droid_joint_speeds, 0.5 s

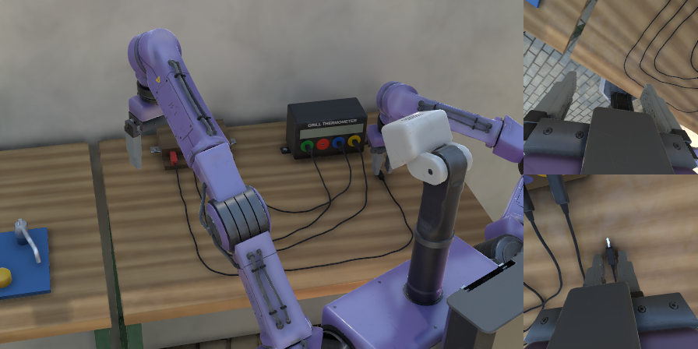R joints 130 68 66 104 -43 -116 96, 500 -355 33, 16 -8 -98, -41 -91 0, 22. L joints 147 3 15 33 53 -153 71, 542 224 284, 0 0 -100, 0 -100 0, 94. Torso joints 483. Base. Camera -641 915 1227, 63 -50 -59, -61 -79 3

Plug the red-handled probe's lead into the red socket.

[-0.01, 0.01, -0.02, 0.01, -0.04, 0.04, -0.02, 0.77, 0.00, 0.00, 0.00, -0.01, 0.01, -0.01, 0.01, 0.00, 0.000, 0.000, 0.000, 0.000]
